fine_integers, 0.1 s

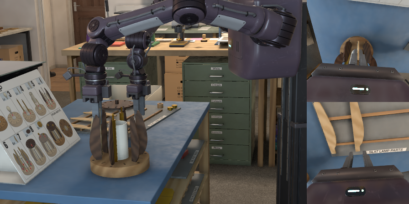R 456 -190 66, 0 0 -100, -56 -83 0, 30. L 627 166 148, 1 0 -100, -38 -92 0, 4. Base. Camera 668 1697 574, -14 -96 -24, -99 15 -4
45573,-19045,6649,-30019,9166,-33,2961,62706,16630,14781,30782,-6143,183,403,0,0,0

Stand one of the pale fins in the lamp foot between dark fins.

45587,-19068,6635,-30022,9166,-34,2961,62673,16609,14242,30784,-6149,179,0,-5,5,0
